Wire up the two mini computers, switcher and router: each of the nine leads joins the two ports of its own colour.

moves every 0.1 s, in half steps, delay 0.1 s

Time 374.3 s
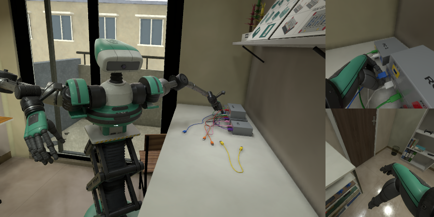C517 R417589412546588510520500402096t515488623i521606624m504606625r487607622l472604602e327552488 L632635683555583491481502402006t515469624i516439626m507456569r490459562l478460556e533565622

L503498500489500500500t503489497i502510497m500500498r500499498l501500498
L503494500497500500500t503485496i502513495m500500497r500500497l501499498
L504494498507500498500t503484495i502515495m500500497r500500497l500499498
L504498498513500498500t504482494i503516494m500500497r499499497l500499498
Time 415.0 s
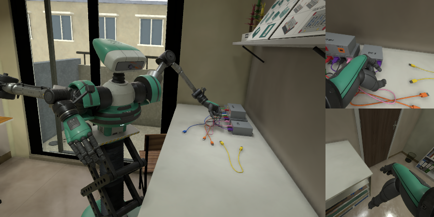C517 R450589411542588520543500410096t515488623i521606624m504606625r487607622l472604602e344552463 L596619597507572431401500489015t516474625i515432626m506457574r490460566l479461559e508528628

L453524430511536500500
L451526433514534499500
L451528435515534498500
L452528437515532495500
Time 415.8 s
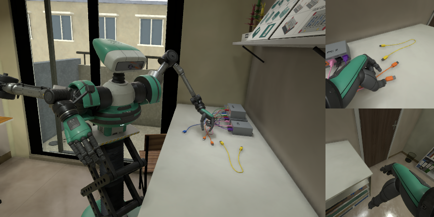C517 R450589411542588520543500410096t515488623i521606624m504606625r487607622l472604602e344552463 L577630572482584448405500532015t516474625i515432626m506457574r490460566l479461559e513527625

hold
L500500500
L499504499
L495518490
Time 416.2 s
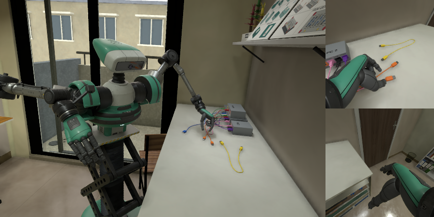C517 R450589411542588520543500410096t515488623i521606624m504606625r487607622l472604602e344552463 L577630573482584448406500533015t516474625i515432626m506457574r490460566l479461559e513527625

L494532483500502500500
L494536480500504500500
L494534483
L492528485500502500500
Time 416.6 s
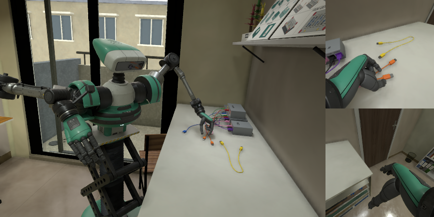C517 R450589411542588520543500410096t515488623i521606624m504606625r487607622l472604602e344552463 L576636569481584449406500534015t516474625i515432626m506457574r490460566l479461559e515532628

L494520486500504500500
L497512492
L498508493
hold
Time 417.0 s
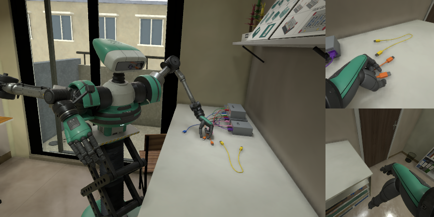C517 R450589411542588520543500410096t515488623i521606624m504606625r487607622l472604602e344552463 L574640567480584449407500536015t516474625i515432626m506457574r490460566l479461559e518537630

Lt499500500
Lt498501500
hold
Lt499497500i500503500
Lt499495500i500506500
L500502500t499494500
Lt499494500i500506500
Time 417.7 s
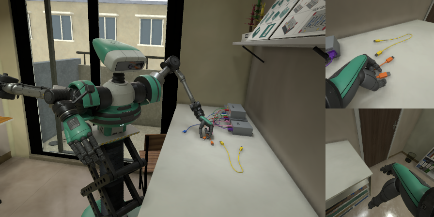C517 R450589411542588520543500410096t515488623i521606624m504606625r487607622l472604602e344552463 L574640567480584449407500536012t516473625i515434626m506457574r490460566l479461559e518537630

Lt498494500i500505500
Lt499494498i501506498
Lt499489497i501510497m500500497r500499498l500500498
Lt499493498i501505499r500500497
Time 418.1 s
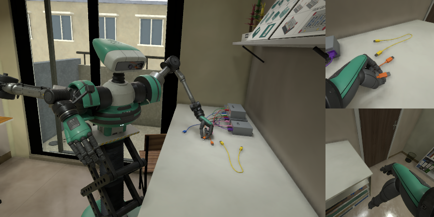C517 R450589411542588520543500410096t515488623i521606624m504606625r487607622l472604602e344552463 L574641567480584449407500536004t517468625i516441625m506457574r490460566l479461559e518537630

Lt499490497i501508498m500500497r500500497l500500497
Lt499488497i502510497m500500497r500500497
Lt499490497i501509497m500500497r500500497l501499498
Lt499491497i501508497m500500497r500500497l501499498
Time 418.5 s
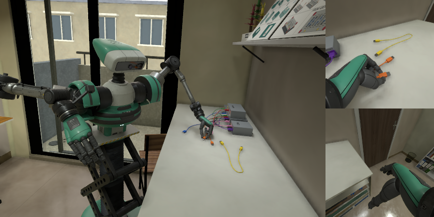C517 R450589411542588520543500410096t515488623i521606624m504606625r487607622l472604602e344552463 L574641567480584449407500536003t517467624i516442625m506456571r490460563l479461557e518537630

Lt499493498i501506498m500500497r500500497l501499498
Lt499494498m500500497r500499498l500499498
Lt499493498
Li501507498r500498499
Lt499491498m500499499l500500499
Li501508498r499499499
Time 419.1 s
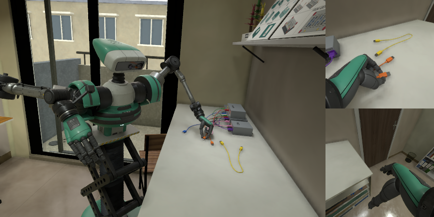C517 R450589411542588520543500410096t515488623i521606624m504606625r487607622l472604602e344552463 L574641567480584449407500536003t517467624i516441625m506456565r490458558l479459553e518537630

L500500500
L500494500t499493498i501507498m500500499
L499484501500498500500t499495498i501505498m500501500
L487464505497484500500t499496499i500504499m500501502r500500501l500500501
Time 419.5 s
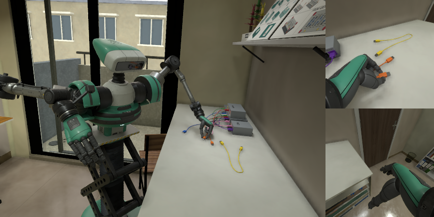C517 R450589411542588520543500410096t515488623i521606624m504606625r487607622l472604602e344552463 L574640567480584449407500536003t516466625i516441626m506455564r490458558l478459552e517537630

L476450511494470500500t500496499i500503499m500501503r500501502l501501502
L475446515494464500500t500495499i500505499m500500503r500501503l501501502
L481448518496464502500t501496499i501505499
L488454519497464503500i501504499l500500501
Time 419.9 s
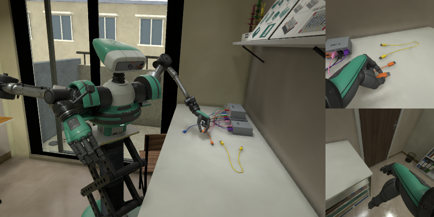C517 R450589411542588520543500410096t515488623i521606624m504606625r487607622l472604602e344552463 L571630569492582443401501515003t516467625i516441626m506456568r490459560l479460554e503535635

L496458519499464501500t501497499m500500501r500500501l500500501e410546539
L509458525503464500500t500497499i500503499m500500502r500500502l500500502e430546528
L525458534506464500500t500498499i500502499m500500502e457530514
L547460543507464501500t500497499i500503499m500500502r500500502e490510505
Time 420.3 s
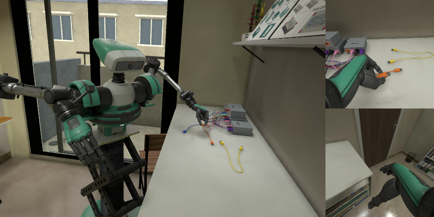C517 R450589411542588520543500410096t515488623i521606624m504606625r487607622l472604602e344552463 L572620574508582444401500487004t516467624i516441626m506456569r490459562l478460556e484543643

L566464550510466504500t500496499i500504499r500500501e518498498
L577468555512466505500t501494499i501506498m500500499r500500499l501500499e537492496
L577474555510466504500m500500498r500500498
L570480554509466503500t500495499i501505499
